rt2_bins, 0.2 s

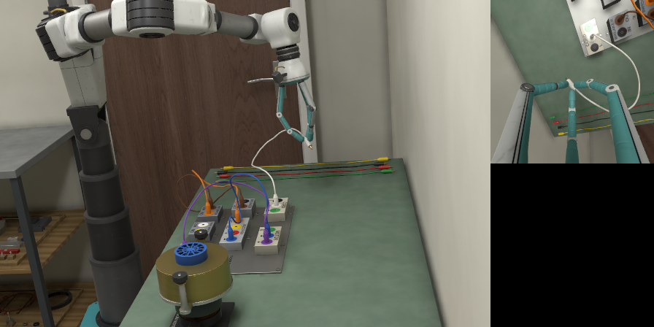R 628 -298 173, 12 -14 -98, -49 85 -18, 10, tips 0 -15 199, 10 5 198, -8 4 198. Base. Camera 516 -1955 664, -3 95 -31, 99 0 -11

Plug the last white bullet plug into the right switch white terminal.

0 103 114 128 149 137 90 255 128 128 128 128 128 128 128 128 128 128 128 128
